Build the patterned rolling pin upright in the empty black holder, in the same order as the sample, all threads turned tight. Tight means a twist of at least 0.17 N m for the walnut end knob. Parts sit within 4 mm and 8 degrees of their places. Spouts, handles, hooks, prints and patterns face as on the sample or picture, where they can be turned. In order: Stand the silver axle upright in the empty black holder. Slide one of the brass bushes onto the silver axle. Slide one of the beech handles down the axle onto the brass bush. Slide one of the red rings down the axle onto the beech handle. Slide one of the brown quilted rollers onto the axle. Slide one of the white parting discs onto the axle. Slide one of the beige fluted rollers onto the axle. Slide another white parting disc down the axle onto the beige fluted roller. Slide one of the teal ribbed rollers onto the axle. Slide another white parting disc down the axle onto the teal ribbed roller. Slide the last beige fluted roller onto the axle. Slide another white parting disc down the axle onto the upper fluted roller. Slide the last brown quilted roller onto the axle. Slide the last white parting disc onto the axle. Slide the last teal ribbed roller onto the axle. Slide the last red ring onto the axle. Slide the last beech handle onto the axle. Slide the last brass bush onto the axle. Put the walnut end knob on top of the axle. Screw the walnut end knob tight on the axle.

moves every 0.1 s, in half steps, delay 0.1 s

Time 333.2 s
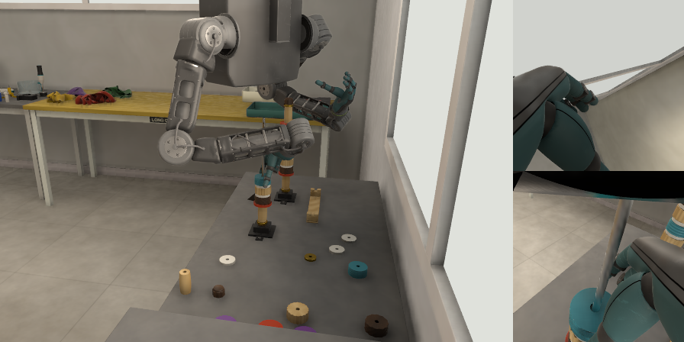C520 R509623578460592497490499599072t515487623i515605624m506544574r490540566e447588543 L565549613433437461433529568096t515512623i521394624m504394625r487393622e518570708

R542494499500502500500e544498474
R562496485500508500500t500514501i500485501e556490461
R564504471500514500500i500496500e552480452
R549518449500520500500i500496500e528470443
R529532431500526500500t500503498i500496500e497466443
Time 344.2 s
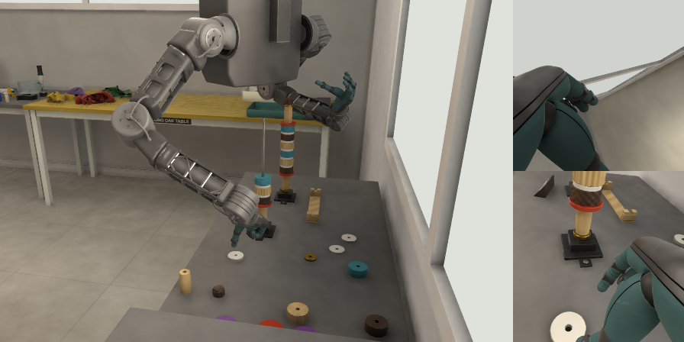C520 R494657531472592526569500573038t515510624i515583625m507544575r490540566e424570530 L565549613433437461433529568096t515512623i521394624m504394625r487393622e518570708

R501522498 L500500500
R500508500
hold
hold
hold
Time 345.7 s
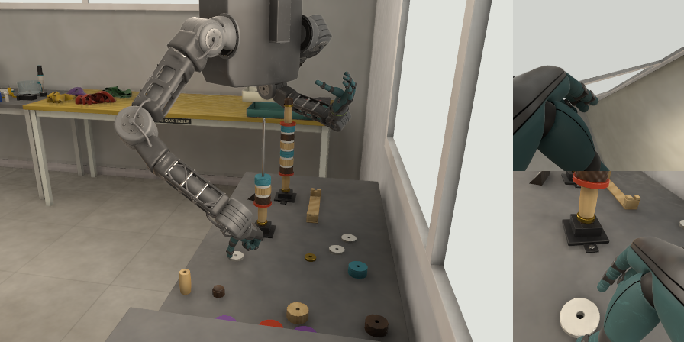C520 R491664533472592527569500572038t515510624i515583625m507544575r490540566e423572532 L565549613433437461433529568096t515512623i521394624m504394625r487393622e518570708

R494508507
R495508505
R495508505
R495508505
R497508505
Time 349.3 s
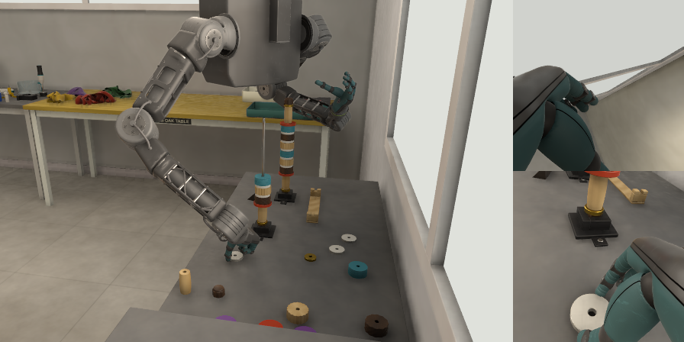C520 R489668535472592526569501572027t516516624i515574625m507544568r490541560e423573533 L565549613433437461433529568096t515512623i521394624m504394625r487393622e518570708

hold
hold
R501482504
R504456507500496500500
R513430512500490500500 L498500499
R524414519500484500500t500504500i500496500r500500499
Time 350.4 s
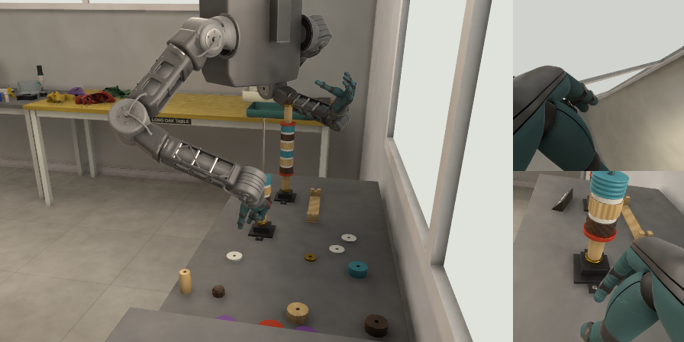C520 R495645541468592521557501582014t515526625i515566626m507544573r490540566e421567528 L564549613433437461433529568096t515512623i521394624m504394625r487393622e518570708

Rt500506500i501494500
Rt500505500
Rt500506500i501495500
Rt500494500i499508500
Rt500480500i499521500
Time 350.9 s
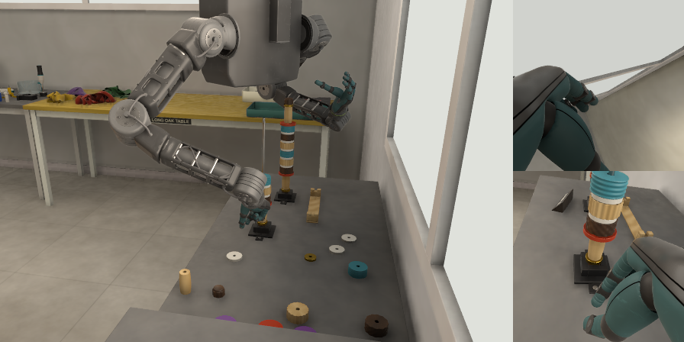C520 R495645541468592521556501583004t515533625i516560626m507544574r490540566e421567528 L564549613433437461433529568096t515512623i521394624m504394625r487393622e518570708

Rt500478500i499523500
hold
hold
hold
hold
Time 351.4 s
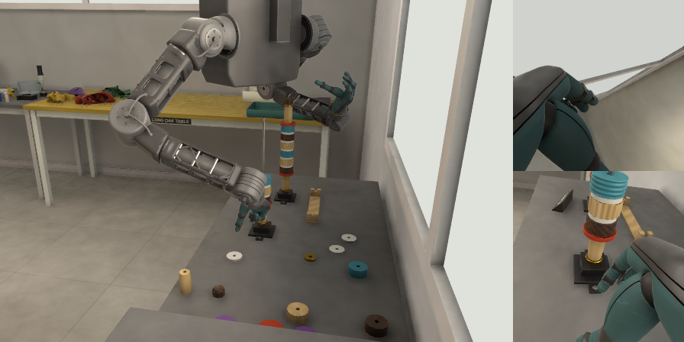C520 R495645541468592521556501583038t515511625i515583626m507544574r490540566e421567528 L564549613433437461433529568096t515512623i521394624m504394625r487393622e518570708

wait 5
R497510489497504495500
R494522476494508490500
R488532461489510487500 L498500499
R487536455486512482500
R488536461485514479500
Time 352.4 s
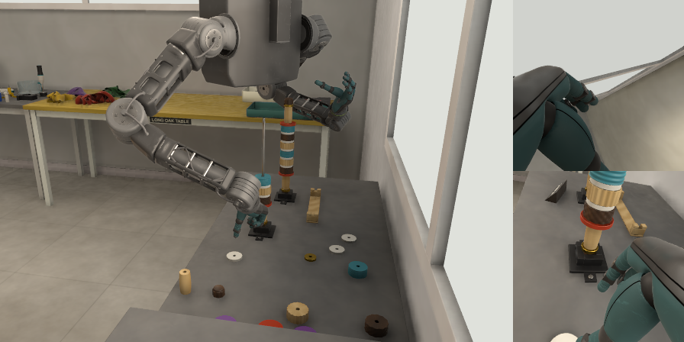C520 R494651535476596517561501579038t515511625i515583626m507544574r490540566e417565529 L564549613433437461433529568096t515512623i521394624m504394625r487393622e518570708

R490536477486514482500
R494538490489508487500
R499538496
R501524498497502497500
hold
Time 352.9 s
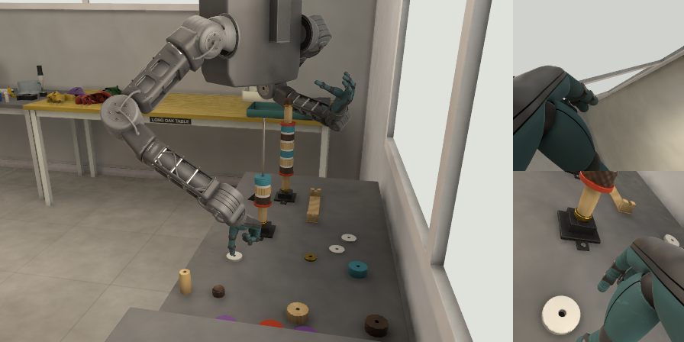C520 R493661530489599510567500574038t515511625i515583626m507544574r490540566e415566533 L564549613433437461433529568096t515512623i521394624m504394625r487393622e518570708

R498500499500500500500
hold
hold
R499500502
R497502503
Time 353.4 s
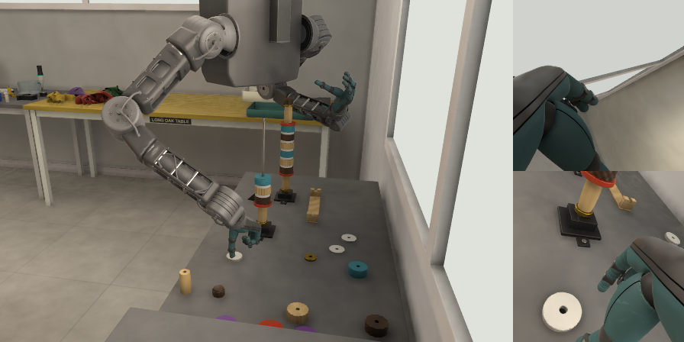C520 R493661530489599510568500574038t515511625i515583626m507544574r490540566e415566533 L564549613433437461433529568096t515512623i521394624m504394625r487393622e518570708

R494504507
R494506507
R492506506
R492508506
R494506507
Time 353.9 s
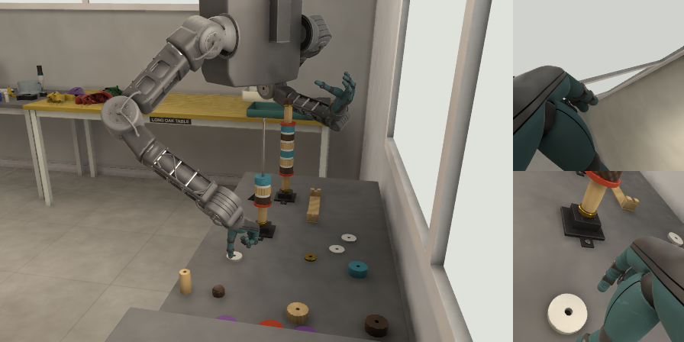C520 R491662532489599510568500574038t515511625i515583626m507544574r490540566e414565533 L564549613433437461433529568096t515512623i521394624m504394625r487393622e518570708

R494506507
R494508507
R492508506
R494508507
R495508505
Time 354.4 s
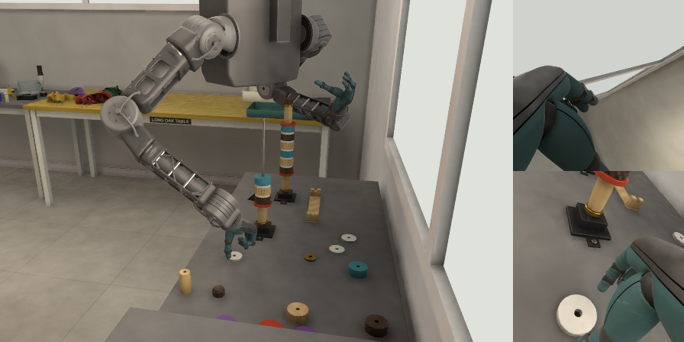C520 R489664533489599510568500574038t515511625i515583626m507544574r490540566e413566534 L564549613433437461433529568096t515512623i521394624m504394625r487393622e518570708

R495508505
R495508505
R495508505
R497508505
R497508503
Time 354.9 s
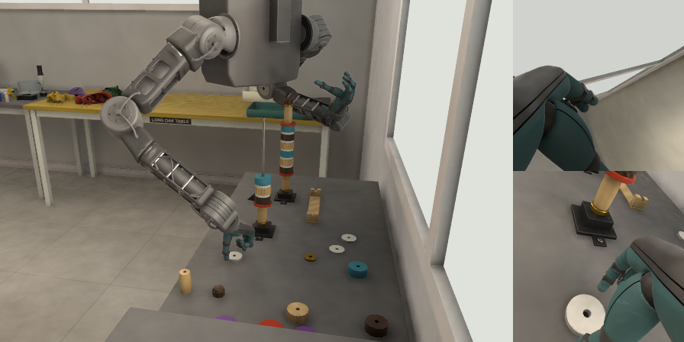C520 R488666535490599510568500574038t515511625i515583626m507544574r490540566e413566535 L564549613433437461433529568096t515512623i521394624m504394625r487393622e518570708

R498508501
R498508501
R500506500
R500504500
R500504500
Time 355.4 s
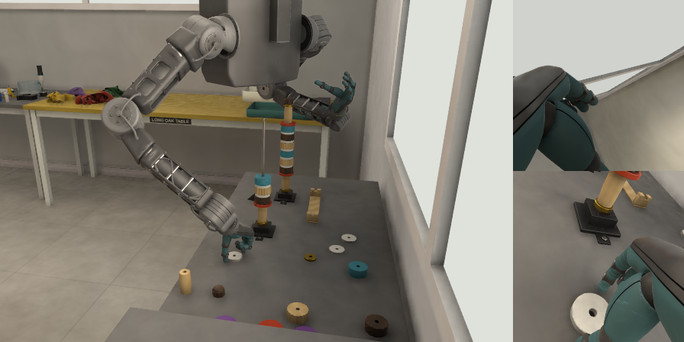C520 R488668535489599510568500574038t515510625i515583626m507544574r490540566e414567536 L564549613433437461433529568096t515512623i521394624m504394625r487393622e518570708

hold
R500500500
hold
Rt499500499
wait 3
Rt500505501i500496500
hold
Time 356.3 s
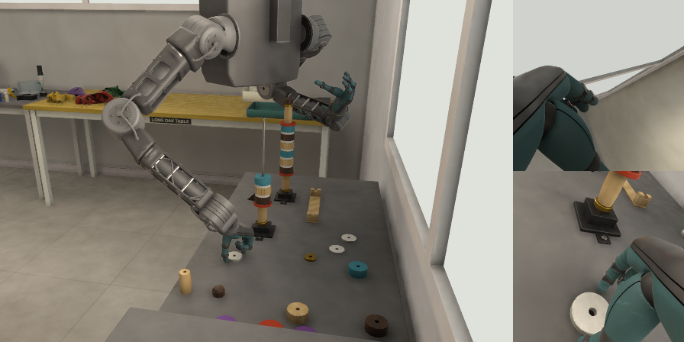C520 R488668535489599510568500574037t514511624i515583626m507544574r490540566e414567536 L564549613433437461433529568096t515512623i521394624m504394625r487393622e518570708

Ri500496500
Rt500504500i500495500
Ri500495500
Rt500503500i500494500
Rt501504500i500494500
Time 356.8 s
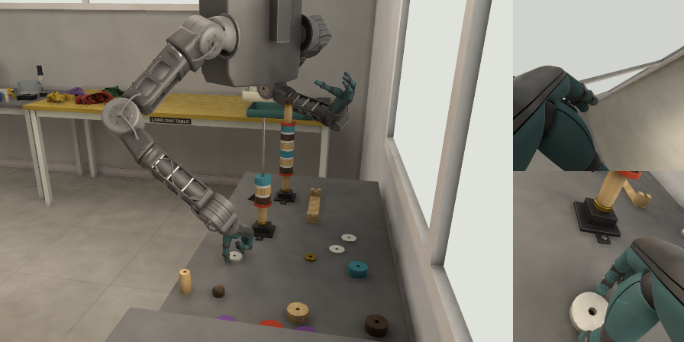C520 R488668535489599510568500574029t514516625i515575626m507544574r490540566e414567536 L564549613433437461433529568096t515512623i521394624m504394625r487393622e518570708

Rt501502499i501497499
Rt501506499i501495499m500500498r500500498
R499502502m500500497r500500497
R500502500t500507499i500494499m500500497
Rm500500497r500500497
Rm500500497r500500497
hold
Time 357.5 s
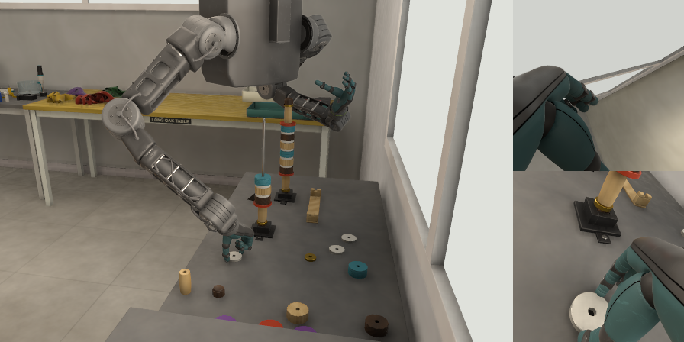C520 R488668535489599510568500574027t515516624i515574625m507544570r490540562e414567536 L564549613433437461433529568096t515512623i521394624m504394625r487393622e518570708

Rt500506500m500500497r500501498
R499502502500500500500
hold
hold
hold
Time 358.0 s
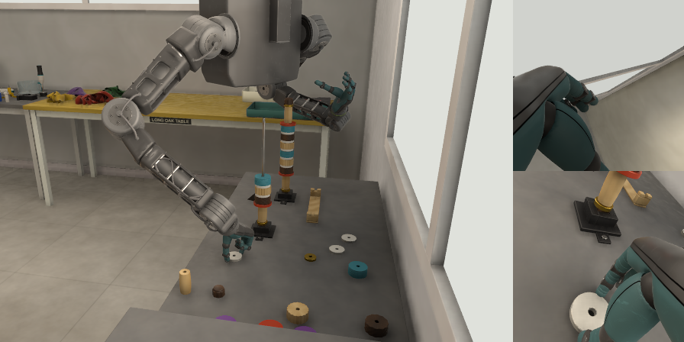C520 R488668535489599509568500574027t515516625i515574625m507544567r490541560e414567536 L564549613433437461433529568096t515512623i521394624m504394625r487393622e518570708

hold
R500502500
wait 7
R503480503500498500500
R509456505500494500500
R520430510500484500500
R535414518500474500500
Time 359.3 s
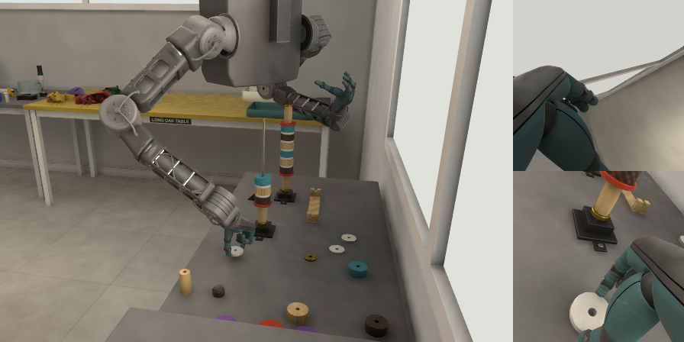C520 R490660536489599508563501577027t515516625i515574625m507544567r490541560e412563533 L564549613433437461433529568096t515512623i521394624m504394625r487393622e518570708

R546414523500468500500 L500500500
R549420526502466501500
R552426530502464501500
R553430533502464501500
R553432535500464500500
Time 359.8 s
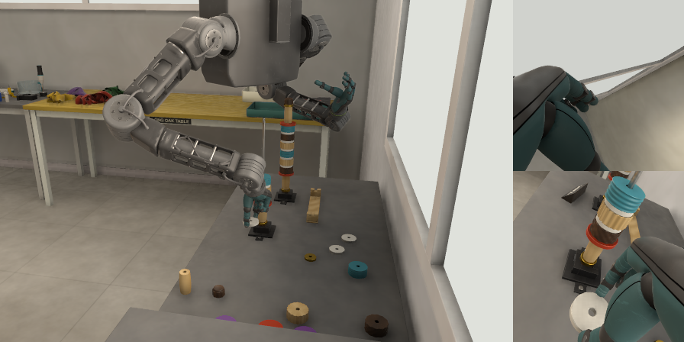C520 R503638544486599505536500593027t515516625i515574625m507544567r490541560e420565527 L564549613433437461433529568096t515512623i521394624m504394625r487393622e518570708

R552432537500466500500
R553428541500466500500t499506499r500500499
R552426545502464501500
R549422550502464501500
R543420555500466500500
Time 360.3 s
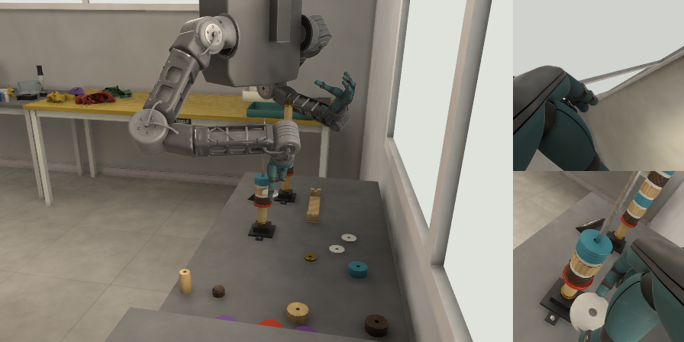C520 R517619555486599500503500600027t514516624i515574625m507544567r490541559e439574523 L564549613433437461433529568096t515512623i521394624m504394625r487393622e518570708

R535418557500466500500e589508476
R526416559500464500500e592482456
R518416557500464500500e594466449
R510416556502464501500e595456453
R502416556502464501500e596448457
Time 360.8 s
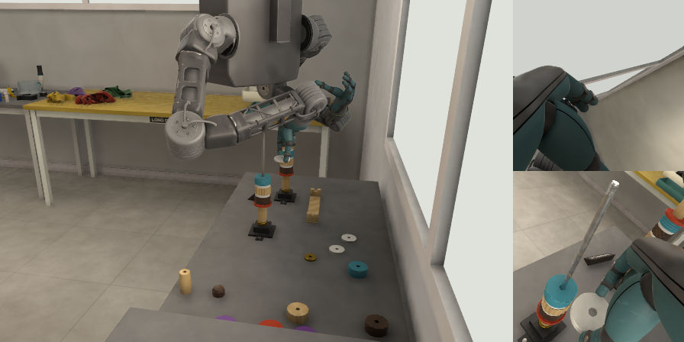C520 R523596570487599495470501595027t514516624i515574625m507544567r490541559e464569513 L564549613433437461433529568096t515512623i521394624m504394625r487393622e518570708

R496418555502464501500e597440462
R490418551501466502500e596430466
R483418547501466502500e592424473
R476424537500468500500e575432483
R469436525500472500500t502506499e555440488
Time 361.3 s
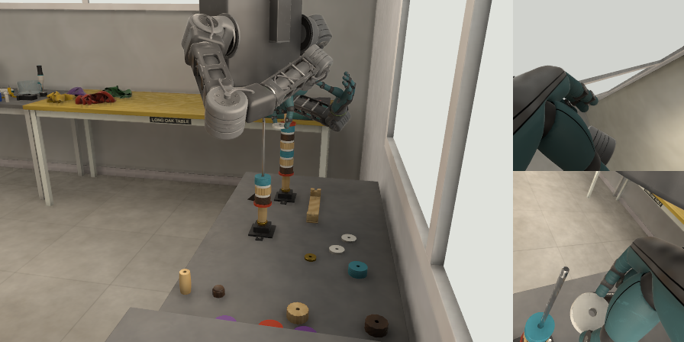C520 R520574583489599490441501581027t513516624i515574625m507544567r490541559e488551505 L564549613433437461433529568096t515512623i521394624m504394625r487393622e518570708

R471458509502482501500e523460490
R479480494501490502500e500482492
R488494493
hold
hold
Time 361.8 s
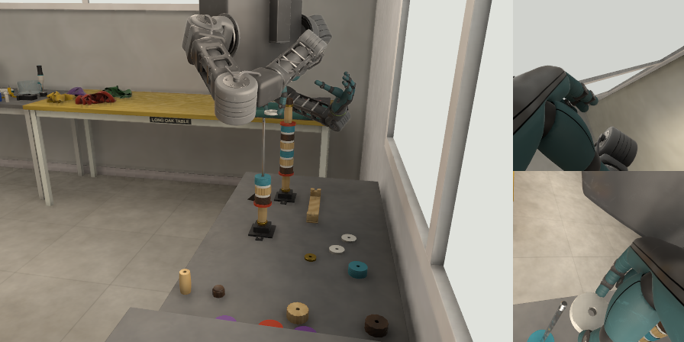C520 R515568583489599490434500575027t515516624i515574625m507544567r490541559e491545503 L564549613433437461433529568096t515512623i521394624m504394625r487393622e518570708

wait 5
R499500498t499506500
R495500495
R491500494
R489500493
R491500494502500501500
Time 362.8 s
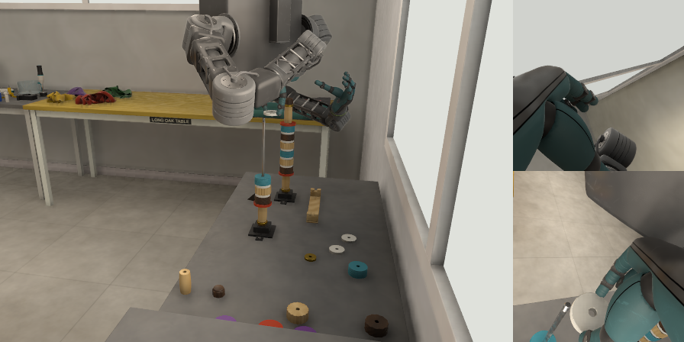C520 R514568582489599490434500575027t514516625i515574625m507544567r490541559e489545502 L564549613433437461433529568096t515512623i521394624m504394625r487393622e518570708

R491500494
R491500494
R491500494
R492502492
R490502491
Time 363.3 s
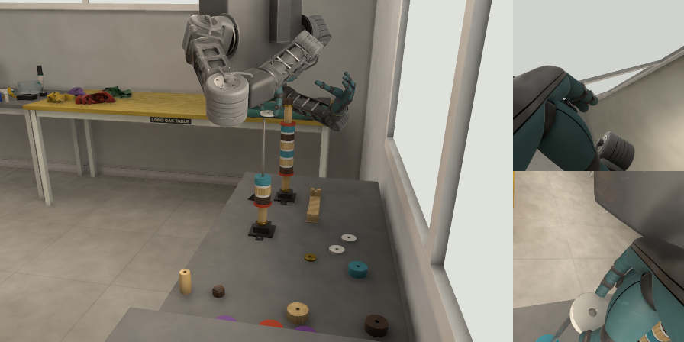C520 R511569580488599491434499575027t514516625i515574625m507544567r490541559e485545501 L564549613433437461433529568096t515512623i521394624m504394625r487393622e518570708

R489500493
R491500494502502501500t502507499
R493502494
R495504497
R496506499
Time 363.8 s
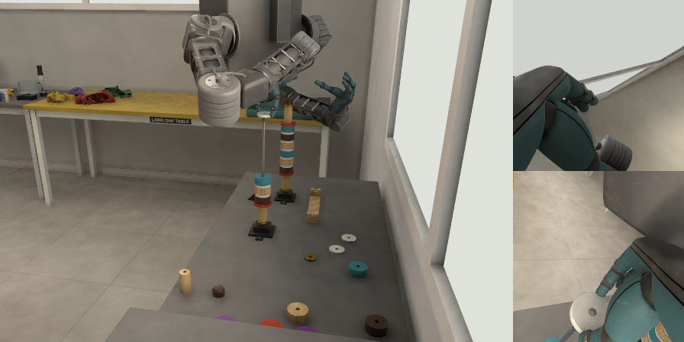C520 R509569579488599492435498576027t515517624i515574625m507544567r490541559e481546500 L564549613433437461433529568096t515512623i521394624m504394625r487393622e518570708

R498506499t500506499
R500506500
R500506500
R500504500
R500504500
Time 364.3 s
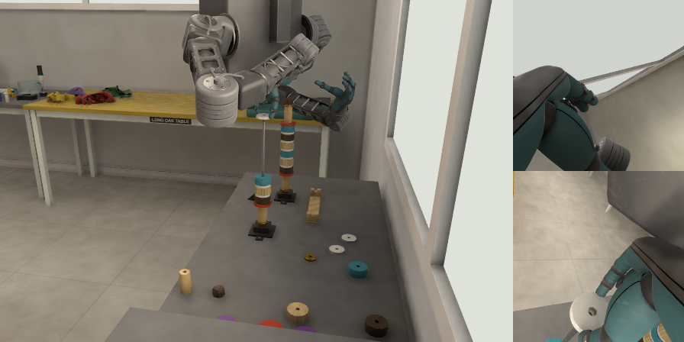C520 R509571579488599492435498576027t515516624i515574625m507544567r490541559e480546500 L564549613433437461433529568096t515512623i521394624m504394625r487393622e518570708

hold
R500502500
R500504500
R500506500
R500506500
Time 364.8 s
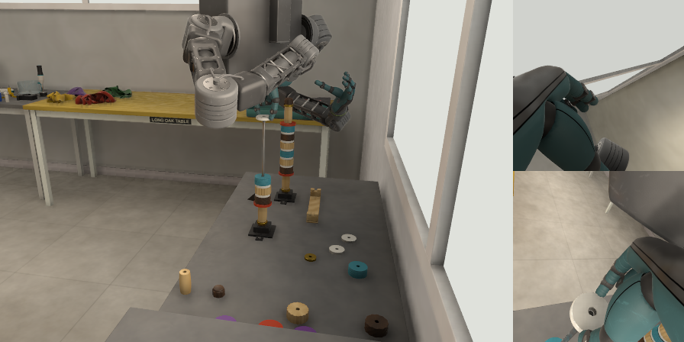C520 R509572579488599492435498576027t515516624i515574625m507544567r490541559e480547500 L564549613433437461433529568096t515512623i521394624m504394625r487393622e518570708

R500506500
R500506500
hold
hold
R502510501494500507500
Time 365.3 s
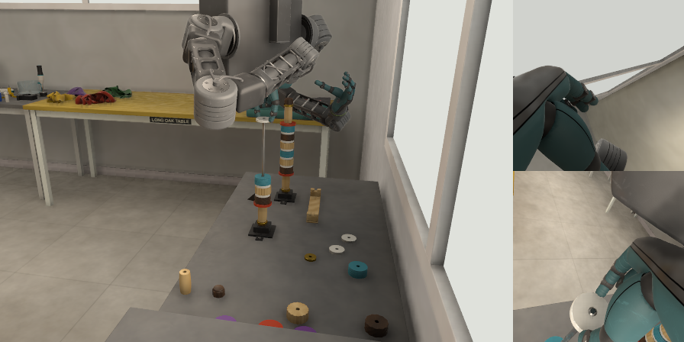C520 R509573579488599492435498576027t515516624i515574625m507544567r490541559e479547500 L564549613433437461433529568096t515512623i521394624m504394625r487393622e518570708

R503522503488500513500e532490504
R505526503486500515500e541478503
R503526503483498516500e540486505
R501526502485500517500e536500514
R503528503488500515500e532494511
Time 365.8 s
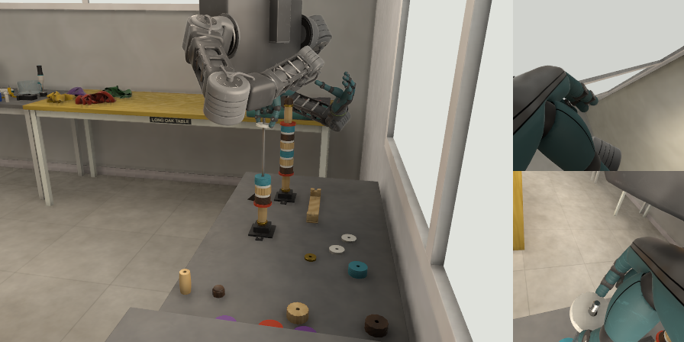C520 R509579579476595480434499575027t515516624i515574625m507544567r490541559e488545502 L564549613433437461433529568096t515512623i521394624m504394625r487393622e518570708

R502540501492500508500e522488504
R500554500e505500503
R500570500500500500500e492520506
R500582500
R500588500
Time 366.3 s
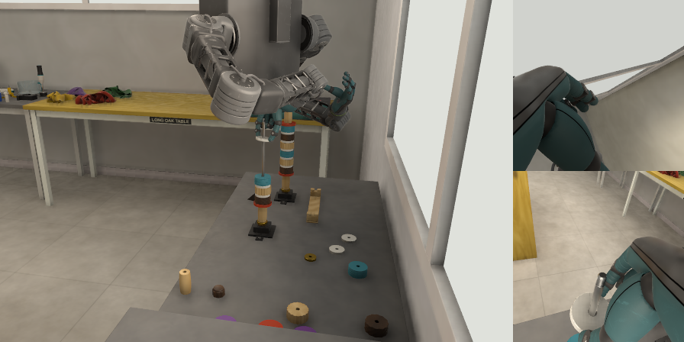C520 R509593579470592476434499575027t515516624i515574625m507544567r490541559e490548504 L564549613433437461433529568096t515512623i521394624m504394625r487393622e518570708

R500586500
R502576501
R502564501t499506500
R500550500
R500538500
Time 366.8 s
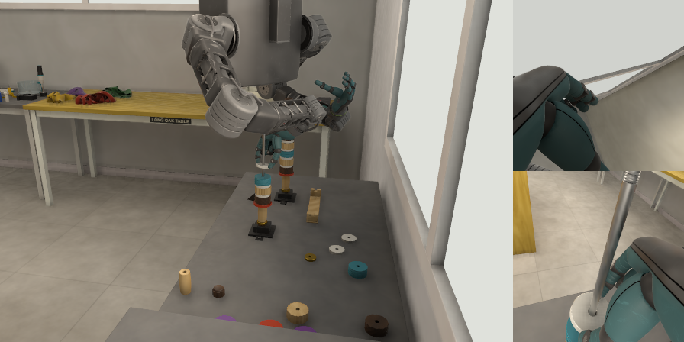C520 R509614579470592476434499575027t514516624i515574625m507544567r490541559e488555507 L564549613433437461433529568096t515512623i521394624m504394625r487393622e518570708

R500524500
R500514500
R500506500
hold
hold
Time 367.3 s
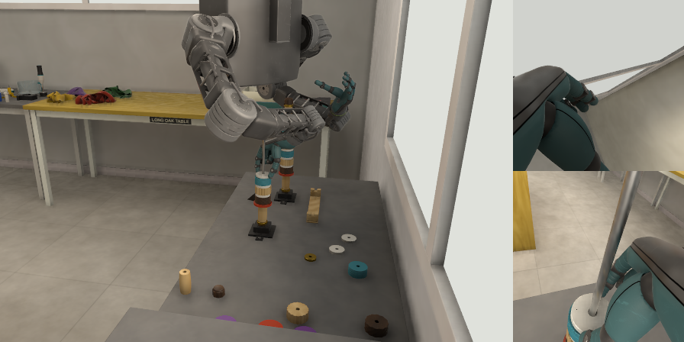C520 R509618579470592476434499575027t513516625i515574625m507544567r490541559e487557508 L564549613433437461433529568096t515512623i521394624m504394625r487393622e518570708

Rt500503500i500497500
Rt501500500i500500501
Rt500498500i500502500
Rt500496500i500504500
Rt500490499i500511499m500500502r500500502
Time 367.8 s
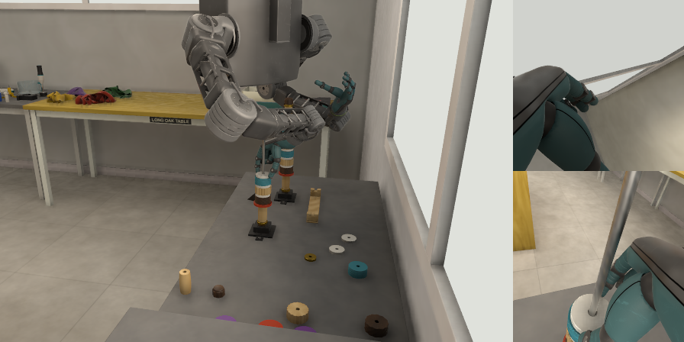C520 R509618579471592476434499575030t514514625i515576626m507544567r490541559e487557508 L564549613433437461433529568096t515512623i521394624m504394625r487393622e518570708

Rt501483500i500522500m500500505r500499504
Rt501477499i500526498m500500506r500499505
Ri501518498r500499505
Rt501489498i501509498m500500503
hold
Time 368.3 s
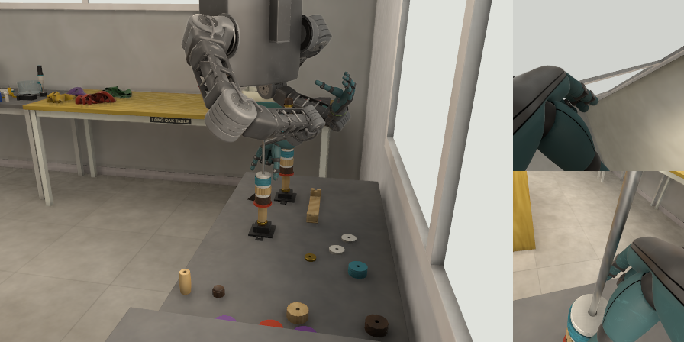C520 R509618579470592476434499575069t515490624i515605624m507544573r490540565e487557508 L564549613433437461433529568096t515512623i521394624m504394625r487393622e518570708

Ri500501500r500500501
hold
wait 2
Re484526512
Re467548522
Re454564531
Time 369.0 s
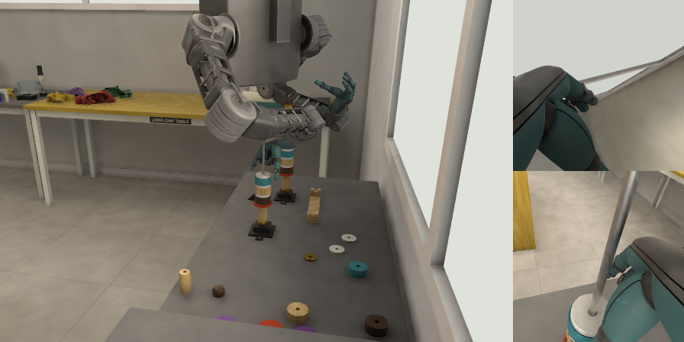C520 R509618579471592476434499575072t515488623i515606624m507544574r490540566e485561510 L564549613433437461433529568096t515512623i521394624m504394625r487393622e518570708

Re458556532
R502500501e467548532
Re467546537
Re467544539
R500500500e474536535
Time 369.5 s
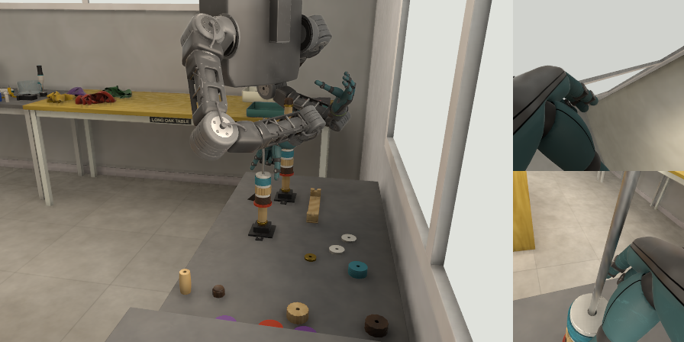C520 R509618579470592476434499575072t515488623i515606624m507544574r490540566e474574519 L564549613433437461433529568096t515512623i521394624m504394625r487393622e518570708

Re487520519
hold
hold
hold
R517496513500504500500t500515502i500491502e525494498
R535492524500508500500t500517502i500488502e546488498
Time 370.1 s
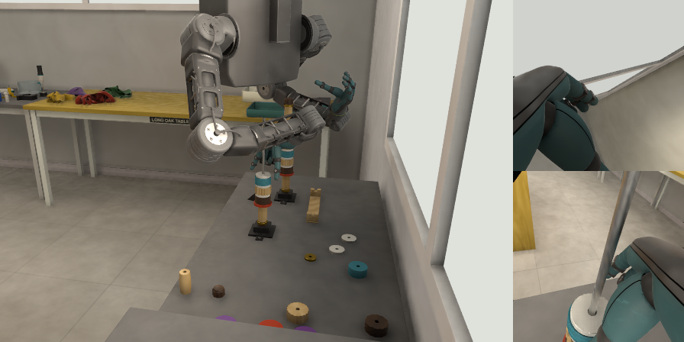C520 R509618579470592476434499575071t515488623i515606624m507544574r490540566e474576521 L564549613433437461433529568096t515512623i521394624m504394625r487393622e518570708

R547492519500520500500t500515501i500488501e543484495
R546498506500530500500t499500500i500498500e520490493
R537502493500536500500t500509500i500488501m500500499r500500498
R531506485500536500500t500503500i500496500m500500501r500501500
R524508480500536500500t500502499i500497499r500500501
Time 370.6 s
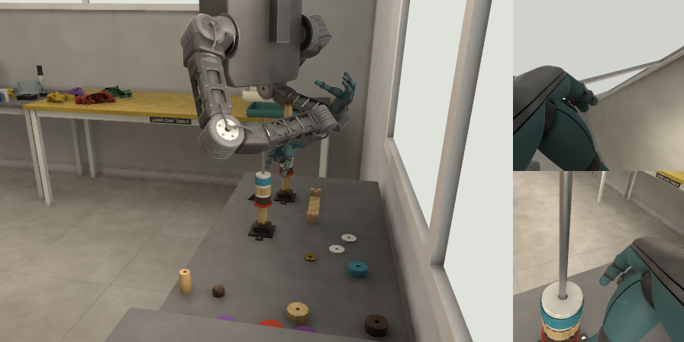C520 R520618581465592483454499589045t515506625i515589626m507544573r490540565e479574520 L564549613433437461433529568096t515512623i521394624m504394625r487393622e518570708

R519508474500538500500t500499499i500501499r500500501
R516510471501538498500t500508500i500493500m500500499r500500499
R515512469501536498500t500501500i500499500m499500500r500500499
R513512466500536500500t500499500r500500501
R512512464500536500500r500500501
